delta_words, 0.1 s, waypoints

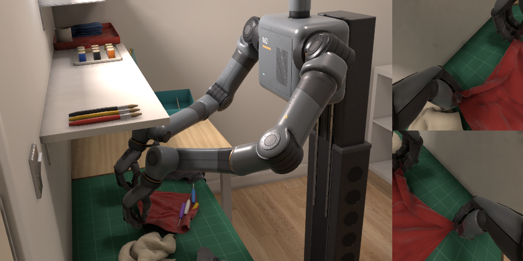R -263 743 1337, 14 99 7, -90 16 -41, 0, tips 17 46 121, 25 58 124, 6 53 123, -13 52 121. L -208 744 1131, 13 99 2, 99 -14 8, 0, tips 16 -44 121, 24 -58 124, 6 -57 123, -13 -53 121. Base. Camera 1581, -2 38 93, 100 6 0

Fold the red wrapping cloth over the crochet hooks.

R left 7 down 6 near 1 tipaway 0 open 1t502510496i499489496m500499499r500500500 L left 7 down 6 near 2 tipaway 0t502490496i499511496m500503499r500499500 B500500500
